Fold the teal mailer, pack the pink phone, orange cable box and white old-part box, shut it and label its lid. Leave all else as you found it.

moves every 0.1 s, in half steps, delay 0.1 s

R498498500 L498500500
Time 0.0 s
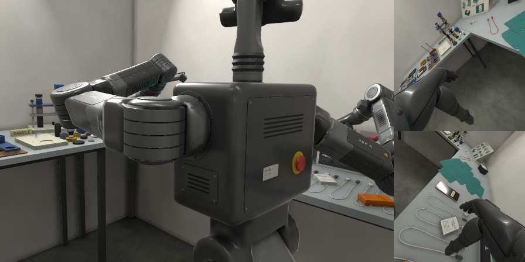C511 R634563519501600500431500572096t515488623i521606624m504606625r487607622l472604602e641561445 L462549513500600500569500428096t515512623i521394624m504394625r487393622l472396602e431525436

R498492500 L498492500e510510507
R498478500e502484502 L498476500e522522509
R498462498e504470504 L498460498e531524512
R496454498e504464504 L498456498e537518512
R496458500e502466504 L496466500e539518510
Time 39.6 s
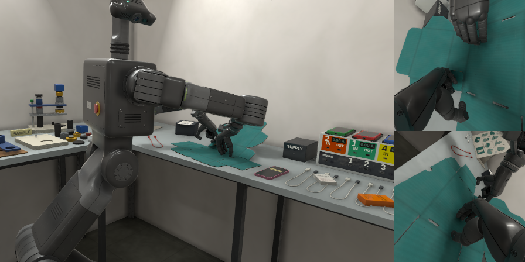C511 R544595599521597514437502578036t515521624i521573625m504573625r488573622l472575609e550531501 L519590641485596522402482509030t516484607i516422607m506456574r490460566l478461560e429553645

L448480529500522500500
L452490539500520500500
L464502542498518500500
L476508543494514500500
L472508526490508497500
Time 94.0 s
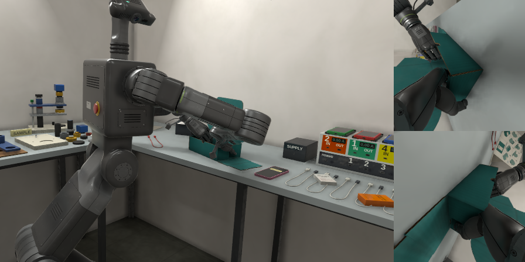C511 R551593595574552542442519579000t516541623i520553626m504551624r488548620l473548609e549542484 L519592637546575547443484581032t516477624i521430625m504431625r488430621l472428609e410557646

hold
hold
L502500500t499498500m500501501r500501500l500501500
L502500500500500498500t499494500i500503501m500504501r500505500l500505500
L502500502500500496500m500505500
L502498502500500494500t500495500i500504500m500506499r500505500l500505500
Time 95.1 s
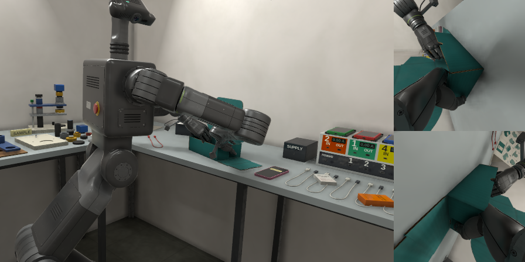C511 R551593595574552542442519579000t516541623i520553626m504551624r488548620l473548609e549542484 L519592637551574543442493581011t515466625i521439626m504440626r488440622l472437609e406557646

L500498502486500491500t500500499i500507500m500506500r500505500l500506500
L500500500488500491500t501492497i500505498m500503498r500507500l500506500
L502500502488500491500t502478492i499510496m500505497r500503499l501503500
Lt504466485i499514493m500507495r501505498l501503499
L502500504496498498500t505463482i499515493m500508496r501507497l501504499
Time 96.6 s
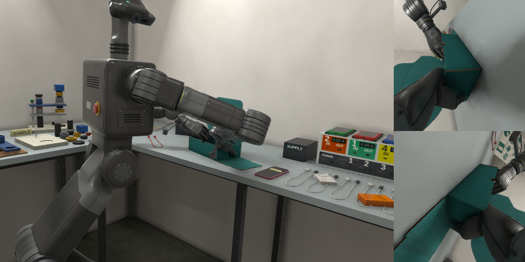C511 R551593595574552542442519579000t516541623i520553626m504551624r488548620l473548609e549542484 L518592637561570537443506582003t515464624i522446625m504445626r487444622l472443610e400558645

L500524500512498501500t503477491i499510496
L498528498510498503500t503478492m500506497
L498528498508500500500t502478492r500503499l501502499
L498528500t503479492
Lt503479492
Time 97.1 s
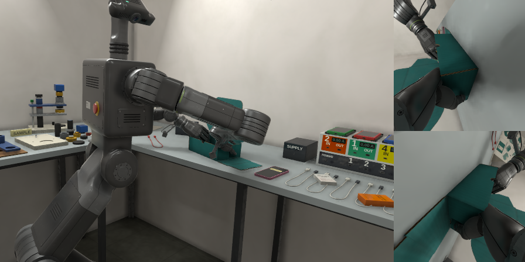C511 R551593595574552541442519579000t516541623i520553626m504551624r488548620l473548609e549542484 L518592637562564546442497582004t514464624i520445625m504445626r488445622l472446609e400559644

hold
Ll501500500
R506516498502500496500t501517493i500489496m500497498r500499500 L500522500t502489497i500505498m500503499r500502499
R504508500496504506500t501500500i500499500m500499500r500499500 L500512502t501500500i500501500m500501500r500501500l500501500
R504500504491506512500t500499500i500501500m500501500r500501500l500501500 L502504502504500498500t500501500i500499500m500499500r500499500l500499500
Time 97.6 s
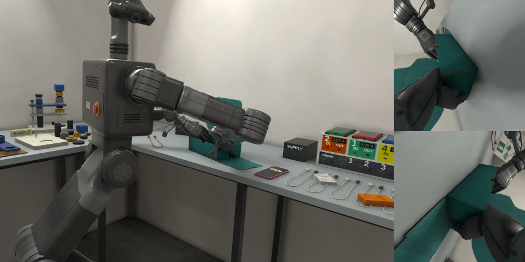C511 R551593595574554540442519579000t516540623i520554626m504551624r488548620l473548609e549541485 L518592637561564546442497582005t514464625i521445625m504444626r487445622l472445609e400559644

R506494506489506517500t500499500i500501500m500502500r500502500l500502500 L502496502t500501500i500498500m500498500r500498500l500498500
R506492504487506521500t500499499i500503500m500503500r500503500l500503500 L502490502t500501500i500498500m500497500r500497500l500497500
R504490504487506523500t500498499m500503500r500504500l500504500 L500488500t500502500i500497500m500497500r500496500l500497500
R498474500489508523500t500491500i500510499m500509501r500507500l499512501 L498464496t500508499i500491499m500492499r500491500l499490500
R492448494493516522500t500487501i500513499m500513501r500512500l499519501 L492424492t501511499i500488499m500489499r501492499l500489500
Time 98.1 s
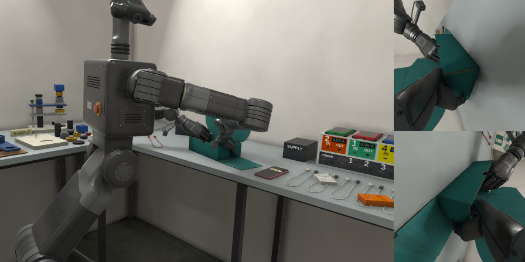C511 R552593595564571529444518581005t516536623i520557626m504555624r488552620l473551609e551533490 L519591638561564547442496581011t514467625i521441626m504441626r487441622l472442609e400559645

R487432489495522522500t499489501i501512499m500514501r500517501l499514500e506454504 L488408493494496502500t501508500i500491500r500491500l500490500
R487432489495526524500l499511499 L488426497482488507500r500494500l501492500
R484438497495528526500r500508501l500506499 L488452507473482511500
R476446507495530526500 L487466517469480512500
R467460518495530524500 L482478527469480512500
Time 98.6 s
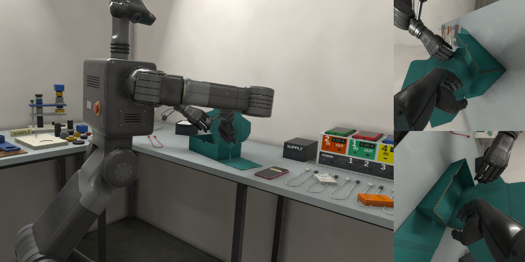C511 R548577594551585512459512590031t515524624i521570625m504570625r488570621l472571609e553523492 L515574638554573543435504576031t515477625i521430625m503430625r487430622l473428609e401553648

R458478528495530526500 L480486531469480512500
R452490533495530526500 L478492533467480512500
R452498535495530526500 L480494531467480510500
R458508534495528524500 L480496533469480510500
R466526526495530526500 L480496533469480512500
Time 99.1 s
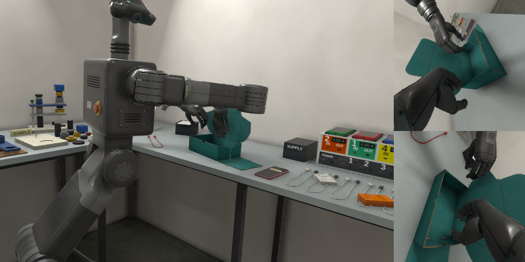C511 R536574601532595496482510598031t515524624i521570625m504570625r488570622l472572609e551521504 L510571646539588528422516560031t515477625i521430625m504430625r487430622l473428609e399549649

R479548515495526524500e488526529 L482496533469480512500
R492568506497522518500 L486496533469480512500
R500576500499514512500 L492498532469480512500
R500574498 L502498534469480512500
R500558496 L512502533469480512500
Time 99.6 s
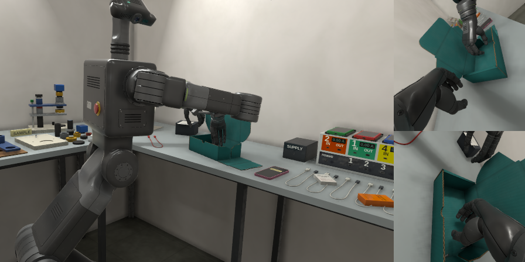C511 R532589604514598488500512599031t515524624i521570625m504570625r488570622l472572609e548529511 L506572655525596507410521539031t515477625i521431625m504430625r487430622l473428609e399548650

R500540498 L520504529469480512500
R500524498 L525504525469480510500
R500526494 L527506524469480510500
R501526490 L529506522469480512500
Ri501506503 L533506518469480512500
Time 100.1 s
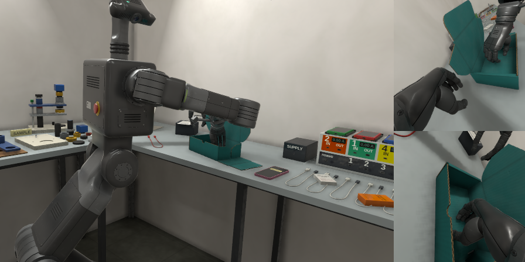C511 R532595606514599491499509600029t515524624i520565623m504570625r488570622l472572609e546535511 L511573662516597482403519516031t515477625i521431625m504430625r487430622l473428609e409548650

Ri502508503 L535506510469480512500
Ri502509503 L536506498469480512500
Ri502510503 L535504482475484511500
Ri502511503 L534504464484490505500
Ri502512504 L526502461492494502500
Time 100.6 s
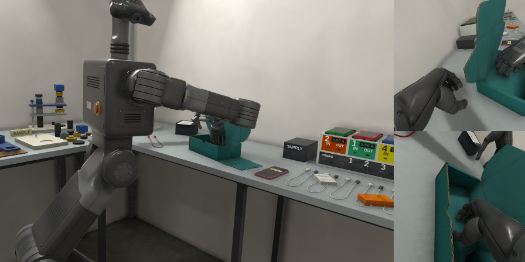C511 R532595606514599491499509600029t515524624i521565624m504570625r488570622l472572609e546535511 L519575661511591461401511497031t515477625i521431625m504430625r487430622l473428609e422549649

R499526488492500500500i502513504 L518502471
Ri502514503 L509500486500498502500
Ri502515503
Ri502515503 L502498500500500500500
Ri502516503
Ri502517502
Ri502518502
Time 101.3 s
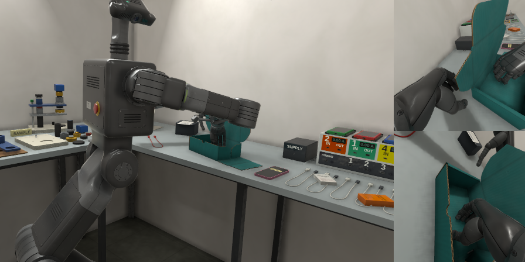C511 R532595605514599491500509600029t515524624i521566625m504570625r488570622l472572609e546535511 L523575655511590458401509494031t515477625i521431625m504430625r487430622l473428609e424550648

Ri502519502
hold
Ri502520502 L500498502
hold
Ri502521502
hold
Ri502521502
R500528494i502522502 L498500500
R500528498 L482502493504496496500
R502528502i502523502 L467502484508490492500
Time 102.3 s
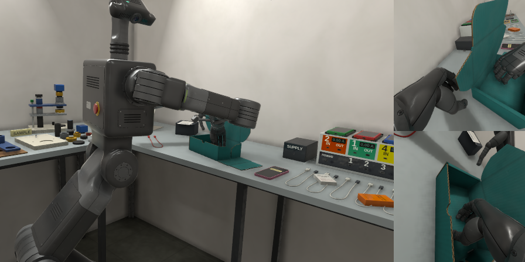C511 R532595605514599491499509600030t515524624i521567624m504570625r488570622l472572609e546535511 L523575655511590458401510494031t515477625i521431625m504430625r487430622l473428609e424550648

L461502474514484493500
R500526500i502525503 L466500464518478495500
Ri502526503 L474496456522474499500
Ri502527503 L483492451522474501500i501502500
Ri502529503 L495488446522474501500e484494501
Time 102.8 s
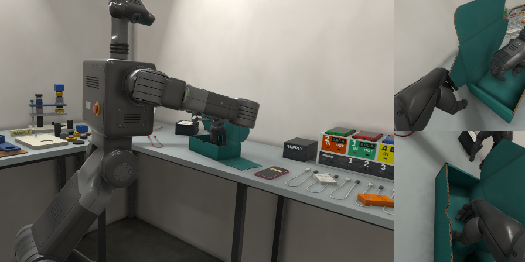C511 R532595606514599490499510599028t515524624i521564624m504570625r488570622l472572609e546535512 L515575650520594471403516482032t515477625i520428626m504430625r487430622l473428609e406551649

L505488446520472499500i501504499e506504498
Ri502530502 L517490449514472497500i501504499
Ri502531502 L525494453508472494500
Ri502532502 L534496462507472490500
L542498468507472488500i502500500
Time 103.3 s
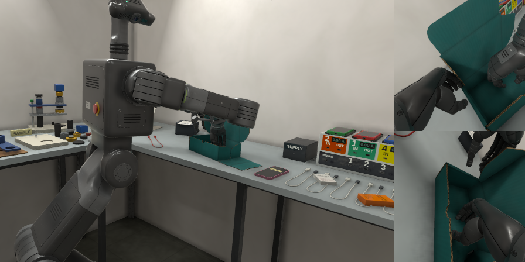C511 R532595606514599490499510599028t515524624i521564624m504570625r488570622l472572609e546535512 L515573637527596494411522459030t515477625i520432625m504430625r487430622l473428609e407554648

Ri502533501 L547502479505472490500
Ri502534501 L549502487504472492500i501498500
L542502494504478494500
Ri502534501 L528502502502488496500i500496501
L496502508500506502500
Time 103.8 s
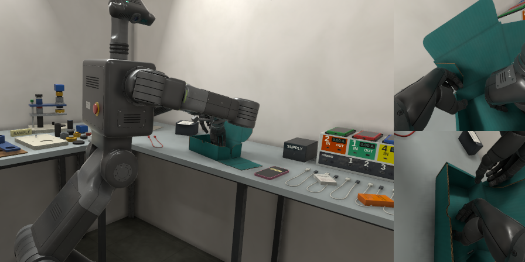C511 R532595606514599490499510599029t515524624i521566624m504570625r488570622l472572609e546535512 L526572632535593506426532441030t515477625i522433625m503430625r487430622l473428609e421563641

L465502512495522510500i500497501m501499501
Ri503534501 L451502521493532514500
L454504531493534514500i500498500
Ri503535500 L464504538493534514500
L476506543493532512500
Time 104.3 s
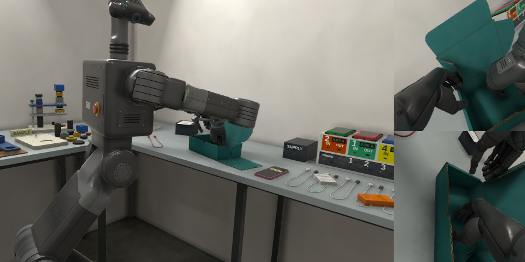C511 R532595606514599490499510599029t515524624i521566624m504570625r488570622l472572609e546535512 L519573634530595499416526452032t515477625i522430626m504430626r487430622l473428609e410557646

L487506547490528505500i499500500
Ri502535500 L493508546484524501500i499501500
L498506534486516499500
L501504520492508500500i500501500
L504502508496504500500
